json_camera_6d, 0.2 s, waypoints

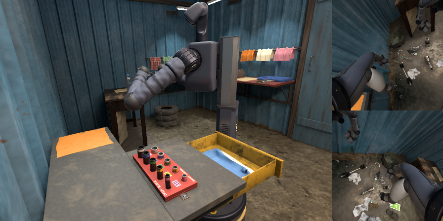R -123 -134 1418, 5 96 29, -96 -4 28, 51, tips 15 14 124, 24 80 125, 6 80 125, -10 40 66, -21 39 59. L -210 -79 1256, 5 95 30, 79 14 -59, 51, tips 15 -14 124, 24 -80 125, 6 -80 125, -10 -40 66, -22 -40 59. Base. Camera 1207, -5 -95 -29
{"right": {"position": [-0.123, -0.134, 1.418], "rotation": [-0.279, 0.293, -0.914, -0.959, -0.035, 0.282], "gripper": 0.051, "thumb": [0.015, 0.014, 0.124], "index": [0.024, 0.080, 0.125], "middle": [0.006, 0.080, 0.125], "ring": [-0.010, 0.040, 0.066], "little": [-0.021, 0.039, 0.059]}, "left": {"position": [-0.210, -0.079, 1.256], "rotation": [0.606, -0.268, 0.749, 0.794, 0.139, -0.592], "gripper": 0.051, "thumb": [0.015, -0.014, 0.124], "index": [0.024, -0.080, 0.125], "middle": [0.006, -0.080, 0.125], "ring": [-0.010, -0.040, 0.066], "little": [-0.022, -0.040, 0.059]}, "base": [0.000, 0.000, 0.000]}

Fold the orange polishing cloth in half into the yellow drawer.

{"right": {"position": [-0.121, -0.134, 1.417], "rotation": [-0.279, 0.294, -0.914, -0.959, -0.037, 0.281], "gripper": 0.051, "thumb": [0.015, 0.015, 0.124], "index": [0.024, 0.080, 0.125], "middle": [0.006, 0.080, 0.125], "ring": [-0.010, 0.040, 0.066], "little": [-0.021, 0.039, 0.059]}, "left": {"position": [-0.209, -0.080, 1.255], "rotation": [0.606, -0.267, 0.750, 0.794, 0.141, -0.591], "gripper": 0.051, "thumb": [0.015, -0.014, 0.124], "index": [0.024, -0.080, 0.125], "middle": [0.006, -0.080, 0.125], "ring": [-0.010, -0.040, 0.066], "little": [-0.021, -0.040, 0.058]}, "base": [0.039, 0.000, 0.000]}
